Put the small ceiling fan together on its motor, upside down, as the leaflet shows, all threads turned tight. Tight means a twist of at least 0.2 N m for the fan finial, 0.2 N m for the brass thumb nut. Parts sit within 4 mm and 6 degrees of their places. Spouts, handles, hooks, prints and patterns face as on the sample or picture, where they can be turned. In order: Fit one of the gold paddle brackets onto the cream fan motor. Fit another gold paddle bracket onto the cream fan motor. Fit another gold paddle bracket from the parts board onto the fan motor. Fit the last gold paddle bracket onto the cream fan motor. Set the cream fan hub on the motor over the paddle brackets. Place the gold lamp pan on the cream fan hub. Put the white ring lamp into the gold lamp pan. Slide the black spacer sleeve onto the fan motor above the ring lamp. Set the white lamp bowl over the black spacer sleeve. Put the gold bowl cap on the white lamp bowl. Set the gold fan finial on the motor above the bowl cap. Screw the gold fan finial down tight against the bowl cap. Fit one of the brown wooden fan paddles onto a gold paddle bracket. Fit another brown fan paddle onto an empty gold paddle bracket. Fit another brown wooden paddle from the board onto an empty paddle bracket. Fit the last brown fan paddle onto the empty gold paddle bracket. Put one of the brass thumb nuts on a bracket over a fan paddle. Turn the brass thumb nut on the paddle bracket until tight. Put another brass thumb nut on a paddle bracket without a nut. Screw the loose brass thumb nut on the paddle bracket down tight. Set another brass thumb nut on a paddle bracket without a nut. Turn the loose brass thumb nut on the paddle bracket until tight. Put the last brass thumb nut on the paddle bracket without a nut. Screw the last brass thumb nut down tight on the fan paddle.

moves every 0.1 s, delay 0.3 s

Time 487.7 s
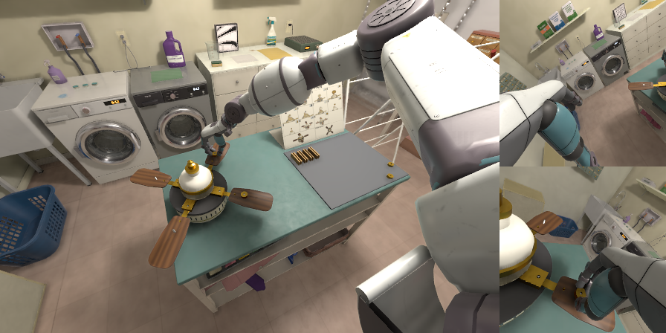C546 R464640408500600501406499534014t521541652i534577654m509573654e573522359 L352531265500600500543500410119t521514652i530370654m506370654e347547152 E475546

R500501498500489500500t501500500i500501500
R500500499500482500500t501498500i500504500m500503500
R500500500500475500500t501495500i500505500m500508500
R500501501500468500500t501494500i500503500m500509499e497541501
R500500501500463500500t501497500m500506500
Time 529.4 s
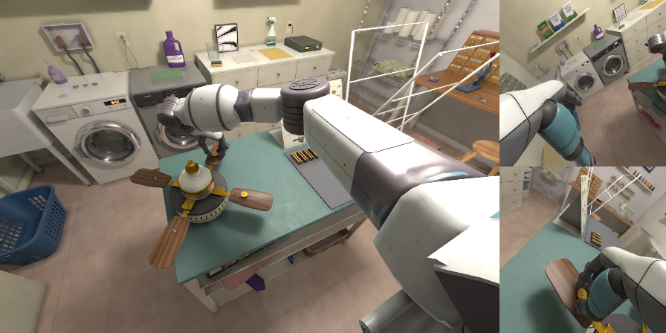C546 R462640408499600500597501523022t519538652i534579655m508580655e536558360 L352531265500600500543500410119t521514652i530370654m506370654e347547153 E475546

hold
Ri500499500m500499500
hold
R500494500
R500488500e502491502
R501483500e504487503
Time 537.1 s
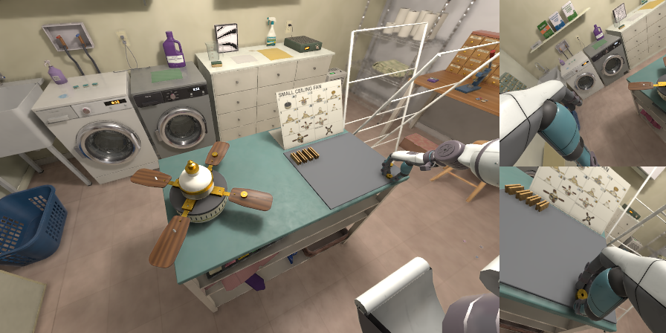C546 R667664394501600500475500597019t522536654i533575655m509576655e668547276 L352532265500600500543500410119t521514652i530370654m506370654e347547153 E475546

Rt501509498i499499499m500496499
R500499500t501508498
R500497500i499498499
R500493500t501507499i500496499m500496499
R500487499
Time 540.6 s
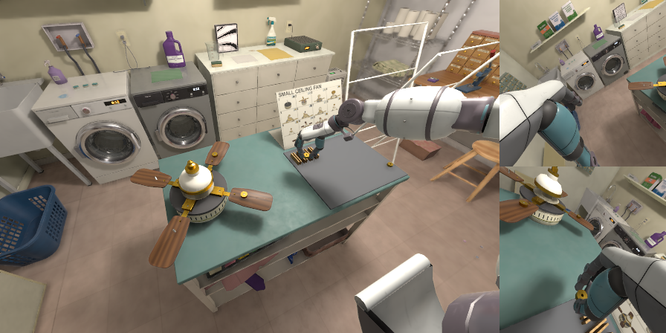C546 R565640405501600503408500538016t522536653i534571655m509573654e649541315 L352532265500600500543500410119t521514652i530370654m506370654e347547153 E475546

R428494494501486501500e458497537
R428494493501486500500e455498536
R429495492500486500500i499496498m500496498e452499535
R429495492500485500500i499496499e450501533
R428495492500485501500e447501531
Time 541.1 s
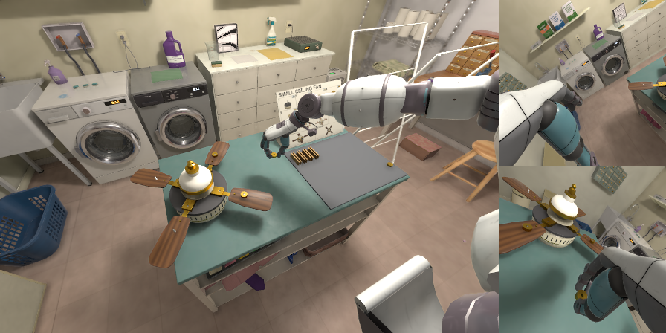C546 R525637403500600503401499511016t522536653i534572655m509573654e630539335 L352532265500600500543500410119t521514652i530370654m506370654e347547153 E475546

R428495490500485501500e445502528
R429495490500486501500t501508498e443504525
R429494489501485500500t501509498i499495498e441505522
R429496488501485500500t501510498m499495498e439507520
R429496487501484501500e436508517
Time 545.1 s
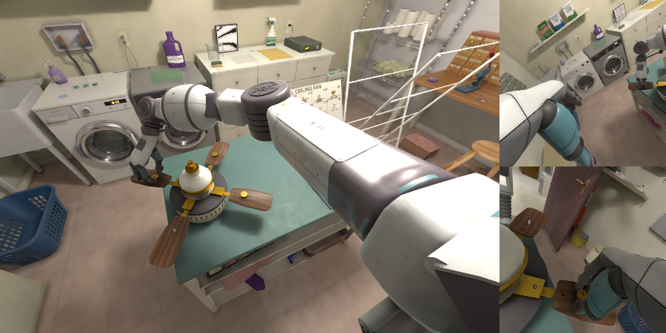C546 R407641374499600499449498414016t521536653i534572655m509573654e513558354 L352532266500600500543500410119t521514652i530370654m506370654e347547153 E475546

hold
R501499501500501500500
R501499501500504500500t501513497i498493498m500493498
R501499501500509500500t501518495i498490497m500491496
R500500500501517500500t502521493i498488496m499489495
R500500501501526500500t502523492i497487495m499488494e532490511
R500499501501536500500t503524492m499487494
R499499501501542500500i497487495e538473512
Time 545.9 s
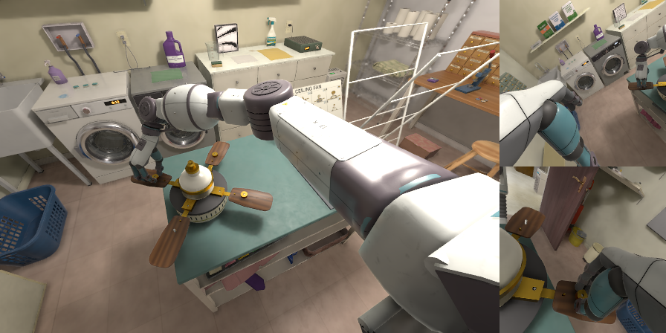C546 R407641374499600499444499417015t521537653i534571655m509573654e515558355 L352532265500600500543500410119t521514652i530370654m506370654e347547153 E475546

R499499501500541501500
R500499501500536501500e516459505
R499499501500533501500
R499499501501530500500e486440496
R499500500501527501500
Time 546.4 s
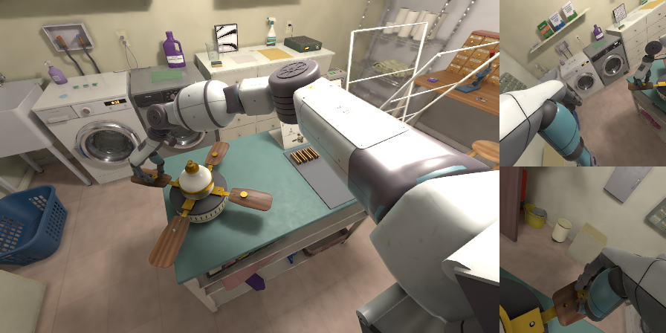C546 R407641375501600500407501463013t521538653i534571655m509572654e530548360 L352532265500600500543500410119t521514652i530370654m506370654e346547153 E475546

R500499501501521500500
R500499501500514500500e472458485
R500500501500508500500e483478490
R500499501
hold
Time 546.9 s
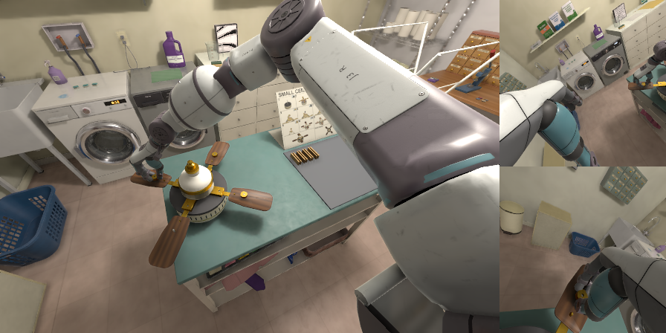C546 R406640374499600500401499511013t520537653i534570654m509572654e523520357 L352531265500600500543500410119t521514652i530370654m506370654e346547153 E475546

Rt504525492
hold
Rt503515496i498493497m499493497
R502499501t500503500i500499500m500499500e506504503
R503500501500498500500t499500500i500501500m500501500
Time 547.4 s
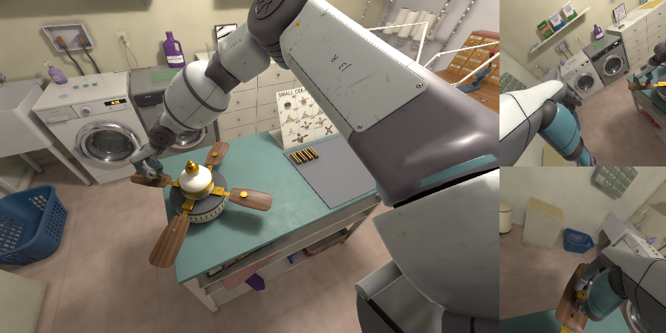C546 R406641374499600500402499518013t521537653i534570654m509572654e519515355 L352532266500600500543500410119t521514652i530370654m506370654e346547153 E475546

R503500501500497500500t499499500
R502500501500495500500i500500499m500500499e516519508
R501500501500493500500t500499499i499500499m500500499e520529510
R501500500500488500500t500496499i499502499m500503499
R501499500500481500500t500494500i500509500m500509500e530559511
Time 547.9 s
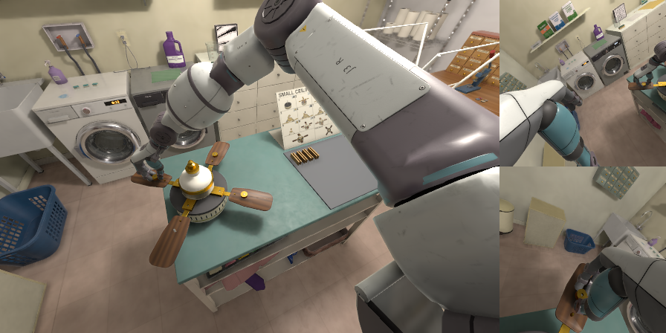C546 R407641374499600500401499516017t521536653i535573655m509574654e522518356 L352532266500600500543500410119t521514652i530370654m506370654e347547153 E475546

R501499500500476500500t501495500i499511499m500510500e528572507
R501500501499471500500t501499501i499508500m500507501e518578501
R500499501500466500500i499502500m500501500e501575494
R499501501500461500500t500502501m500499501e484569488
R499500501500456500500t500502500e464553483
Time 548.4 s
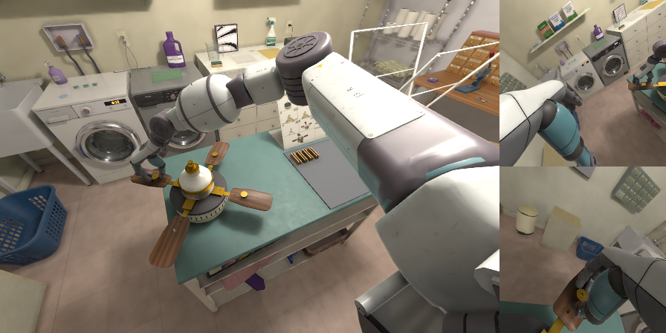C546 R407640375500600501400500491030t521531653i534581654m509582654e534541361 L352532266500600500543500410119t521514652i530370654m506370654e346548153 E475546

R499501500499452499500
R498501499499449499500
R497500499500447499500
R497501498500447499500e417486468
R497499498501449498500
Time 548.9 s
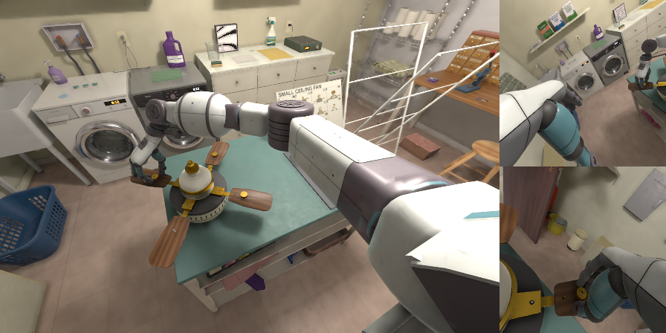C546 R408640376499600501430500429030t521533654i533583654m509583655e525570355 L352532265500600500543500410119t521514652i530370654m506370654e346547153 E475546

R498498498502459498500
R498498498502471498500
R500499500502480498500
R499499500501482498500e456493465
R499498500501482498500e450493456
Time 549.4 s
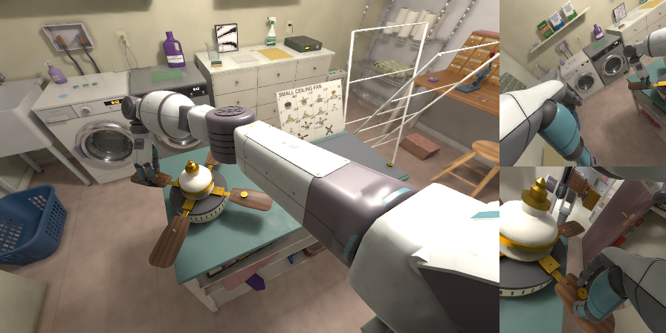C546 R407641375498600499508499400030t521533653i533583654m509583655e489566340 L352532265500600500543500410119t521514652i530370654m506370654e347547153 E475546

R498497498502483499500e464495467
R499497498502489499500
R500498500
hold
hold
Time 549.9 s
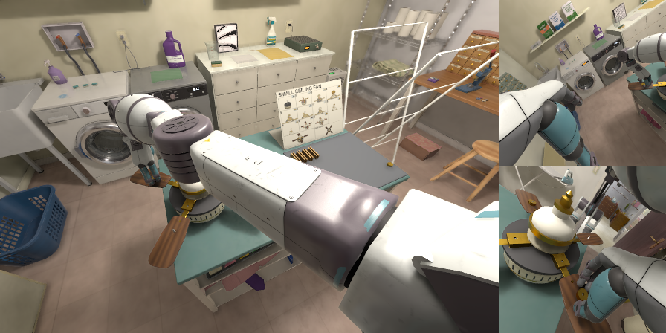C546 R407641375499600498540499408030t521533653i533583654m509583655e469563324 L352532265500600500543500410119t521514652i530370654m506370654e347547153 E475546

hold
hold
hold
hold
R500500500t500502500m500498500
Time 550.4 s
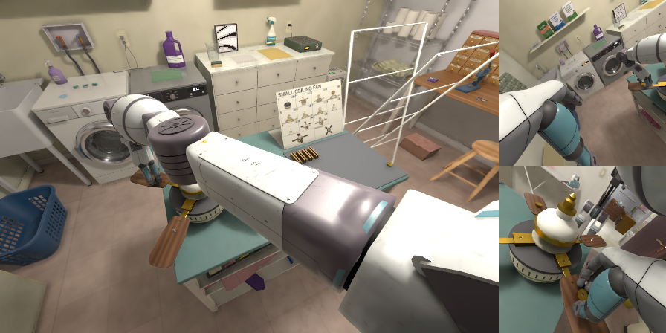C546 R407640375499600500543500410030t521533653i533583654m509583655e468563324 L352532266500600500543500410119t521514652i530370654m506370654e346547153 E475546

R500501499500501500500t500505500i500496501m500494500e502501503
R499501499500502500500e502501502
R499501500500504500500t500505500i500495500m500494500e502501503
R499500500500507500500t500502500i500494500m500494500e511501512
R500500501500512500500t500499500i500493500m500494500e525501524
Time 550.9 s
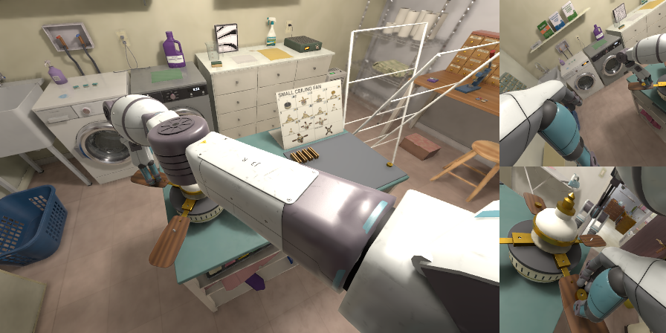C546 R407641375500600500543500410027t521535653i533583655m509581655e468563324 L352532266500600500543500410119t521514652i530370654m506370654e346547153 E475546

R501500501500522500500i500499500m500494500
R501501501500532500500t500506498i499496498m500497498
R502500502500541501500t502517495i499493497m499494496
R502500502499548502500t503526492i498488496m499490494
R502500501499552502500t504527491i498487496m499488494e584518539
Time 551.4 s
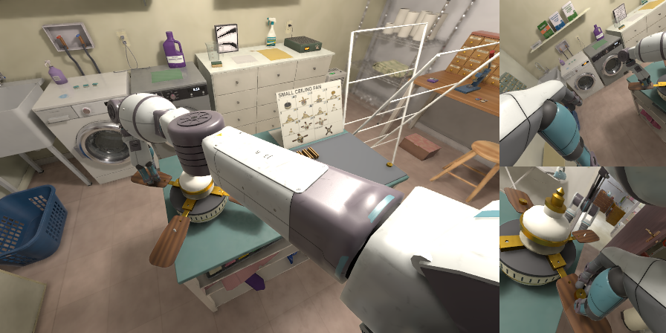C546 R407641375501600501526501403018t521536654i534576656m509574656e478564333 L352532266500600500543500410119t521514652i530370654m506370654e347548153 E475546

R502499501499554502500
R503499499499552502500
R503499499499550502500i498486495m500491496e568505517
R502499498500545502500t506524492
R501499498500540502500
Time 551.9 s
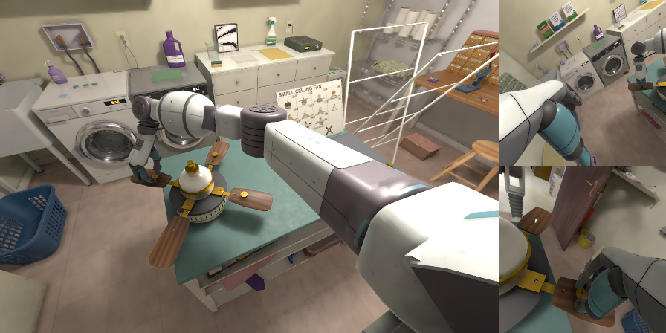C546 R407641375502600502447502415013t520540652i534576655m508571653e514570351 L352532265500600500543500410119t521514652i530370654m506370654e347547153 E475546

R501499497500536502500
R501499497500534502500e526484508
R501499497500533502500e520487506
R500499497500532501500
R499499496500532501500
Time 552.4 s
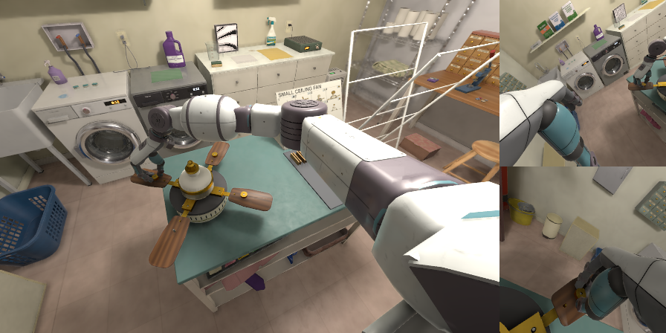C546 R407641375501600501403502475013t519541652i535576655m509572654e538570358 L352532266500600500543500410119t521514652i530370654m506370654e347547153 E475546

R499499496501533500500t508524492
R499499496501534500500
R498499497501535501500
R498499496501540501500
R497499497501546500500
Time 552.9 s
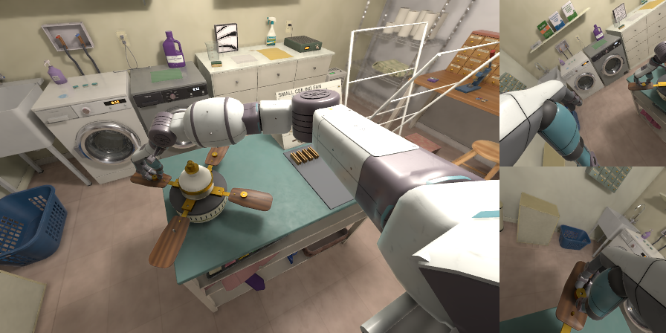C546 R407640375501600500405500531013t519541652i535576655m509572654e544565359 L352532265500600500543500410119t521514652i530370654m506370654e346547153 E475546

R496499497501550500500i496485495e463516490
R496499497501553500500e454513488
R496499498501554499500e447513484
R495499499501554499500e443514480
R495499499501554499500e441514476
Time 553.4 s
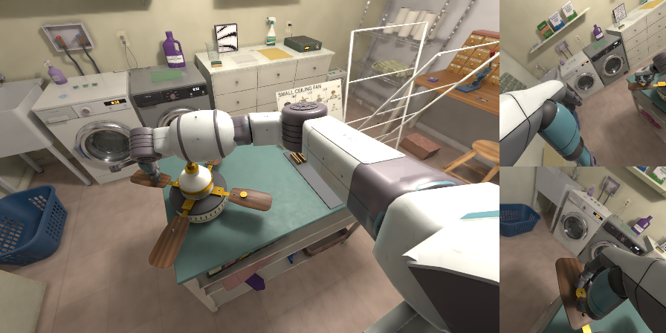C546 R407640375500600500450500587013t520541653i535576655m509571654e535572356 L352532265500600500543500410119t521514652i530370654m506370654e346547153 E475546

R495499499501555498500e440508475
R495500500501555498500t508525491e439489479
R496500500501554498500e442471482
R497499501501548498500e449467483
R497499502500542499500e458476481
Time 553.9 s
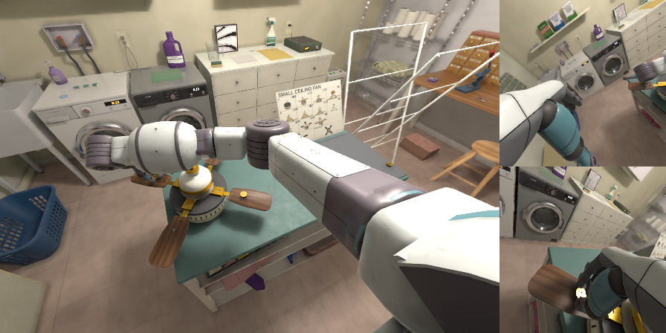C546 R407641374499600499541501591013t520540653i534576655m509571654e510579348 L352532266500600500543500410119t521514652i530370654m506370654e346547153 E475546

R497499503500531499500e469485485
R498499503500520499500e479489489
R498499503500510499500
Rt507524492i497483494
R499499503501501500500
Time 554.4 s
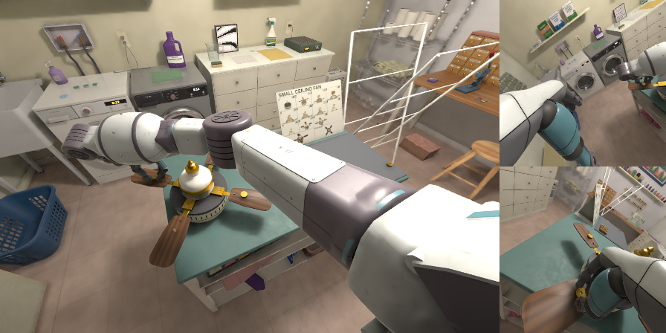C546 R407641374500600499593500536013t521541653i534577655m509571654e489568340 L352532266500600500543500410119t521514652i530370654m506370654e347547153 E475546

hold
hold
Rt505515496i498490497m500495498
R499499504500499500500t501503500i500498500m500499500
R499499504500498500500t500499500i500501500m500501500
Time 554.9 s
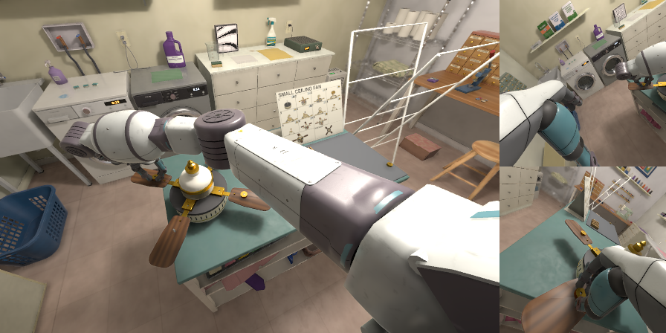C546 R407641374501600500596499528013t521541653i534577655m509571654e486567338 L352532265500600500543500410119t521514652i530370654m506370654e346547153 E475546

R499500504500496500500
R499500503500493500500t501500499i500501499m500500499
R499500503500488500500t501500499m500500499
R499500502500478500500t501497500i500505500m500503499
R499499502500468500500t501493500i500506500m501508499e524487518
R500499501500458500500i500504500m501509499
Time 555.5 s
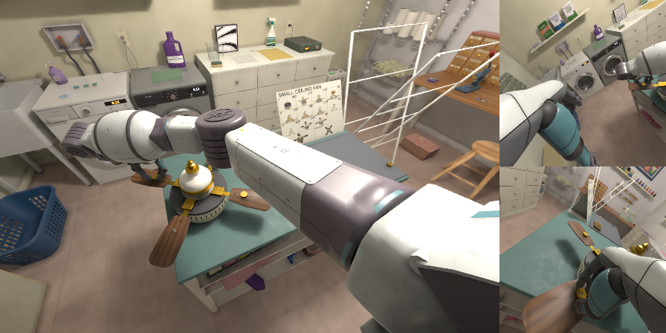C546 R407641375501600500594499533018t520538653i534579655m509574655e487566339 L352532266500600500543500410119t521514652i530370654m506370654e346547153 E475546

R500499501500450500500t500497501i500501500m501508500e541478527
R501500499500446501500m500503501
R502499499499445501500t500501500i500499500m500499501e550477526
R502499500499445501500
R502499501499445501500e552481519
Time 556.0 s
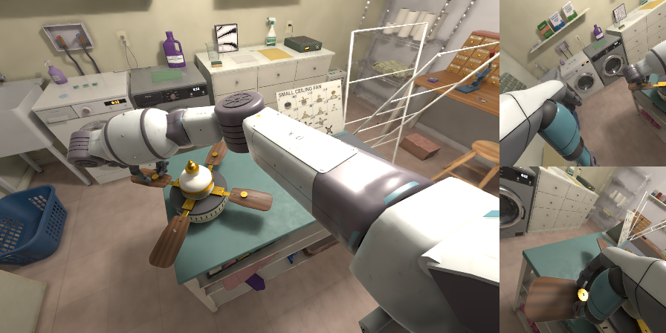C546 R406640375501600500560499580031t521532653i534584655m509584654e500560348 L352532265500600500543500410119t521514652i530370654m506370654e347547153 E475546

R502501500499444501500
R501499501499445501500e548485513
R501501501499447501500
R500500501499450501500e529482507
R501499501499458501500e517478504
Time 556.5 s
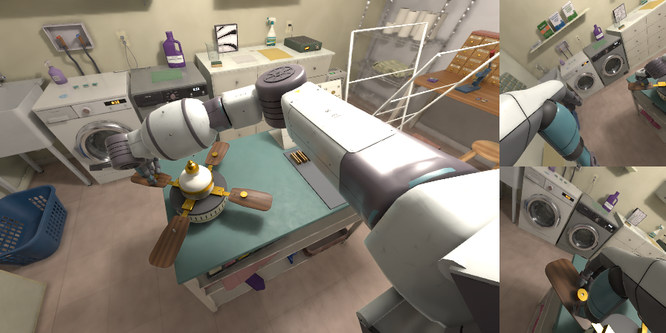C546 R406640374501600501468500595030t521533653i534583655m509583655e524550358 L352532266500600500543500410119t521514652i530370654m506370654e347548153 E475546

R500498502499467502500
R499499501499474501500e504488500
R500500502499476501500
R499499502499476501500
R500500503499476500500
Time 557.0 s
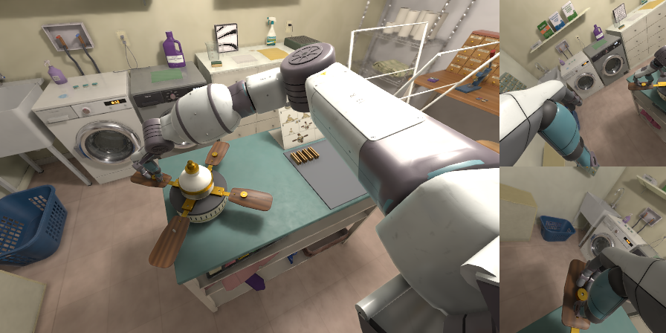C546 R407640374501600502410500544030t521533653i534583655m509583655e536542361 L352532265500600500543500410119t521514652i530370654m506370654e347547153 E475546

R499500502499476500500
R499500501499476500500e506541498
R500500500499476501500e505550496
R500501500500472500500e498555492
R500499501500466500500e485555488
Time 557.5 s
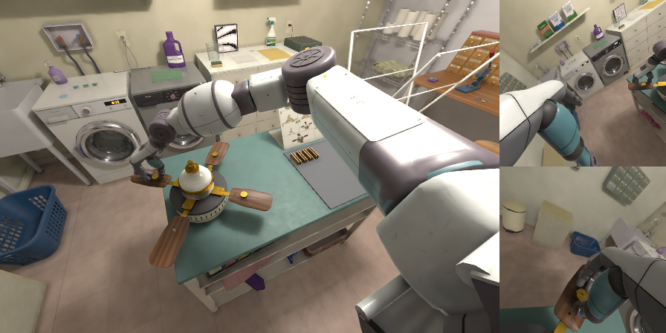C546 R407640375500600501400500503030t521533653i534583655m509583655e537545361 L352532266500600500543500410119t521514652i530370654m506370654e347547153 E475546

R499501500500462500500e471551483
R499502501500458499500
R499501501500454499500
R498500500500454499500
R498501499501459499500
